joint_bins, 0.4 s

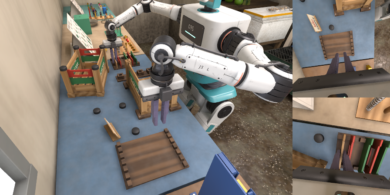R joints 101 63 -121 81 -81 70 -76, 485 -452 30, 0 0 -100, -100 -2 0, 12. L joints 103 64 -88 94 96 -104 -58, 459 382 215, 0 1 -100, -100 -2 0, 20. Torso joints 342. Base. Camera 632 772 667, -24 -73 -64, -95 31 -1

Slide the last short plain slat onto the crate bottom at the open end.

131 129 129 129 128 132 128 0 128 128 128 128 128 128 128 39 128 128 128 128
